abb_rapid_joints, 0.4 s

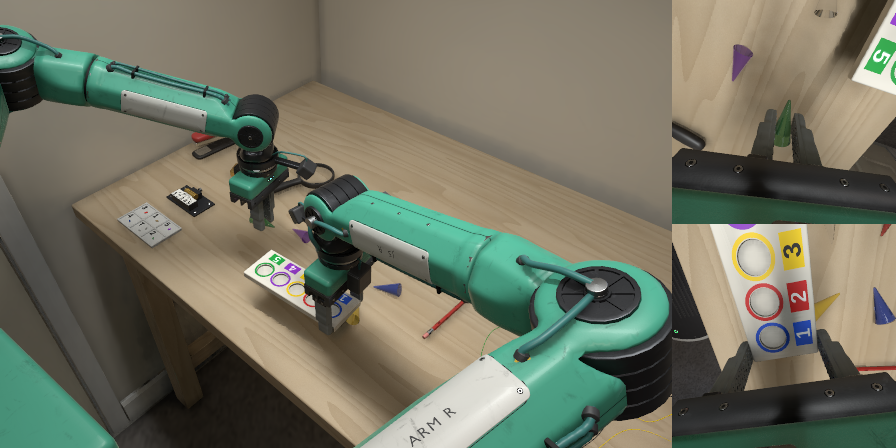R joints 105 23 -110 104 -80 74 -13, 536 -49 79, 0 -1 -100, 100 0 0, 70. L joints 107 36 -115 95 102 -76 153, 617 195 82, -1 4 -100, -99 -13 0, 18. Torso joints 539. Camera 102 -391 750, 58 47 -66, 62 -79 -1
T_ROB_R: MoveAbsJ [105.3,23.1,-110.1,104.3,-79.8,73.8,-12.8], vmax, fine, tool0;
T_ROB_R: g_MoveTo 69.6;
T_ROB_L: MoveAbsJ [107.2,35.5,-115.4,95.4,101.9,-75.9,152.5], vmax, fine, tool0;
T_ROB_L: g_MoveTo 17.6;
Set_torso [539.3];

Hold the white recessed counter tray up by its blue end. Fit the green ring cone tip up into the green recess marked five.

T_ROB_R: MoveAbsJ [103.4,19.6,-108.7,86.5,-77.0,77.1,-19.6], vmax, fine, tool0;
T_ROB_R: g_MoveTo 59.7;
T_ROB_L: MoveAbsJ [103.0,40.2,-109.0,91.7,107.7,-66.6,149.5], vmax, fine, tool0;
T_ROB_L: g_MoveTo 13.7;
